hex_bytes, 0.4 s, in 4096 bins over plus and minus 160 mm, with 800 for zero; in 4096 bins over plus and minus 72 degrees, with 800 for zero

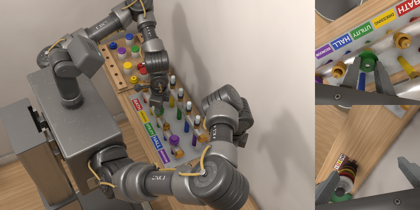R 207 1035 564, 0 100 0, 34 0 94, 110. L -5 1278 909, 1 100 0, 28 0 96, 26. Base. Camera 1422, -1 81 59, 100 1 0

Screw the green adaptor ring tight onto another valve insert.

8008008008008008000008067FA871800800800DBE800800800
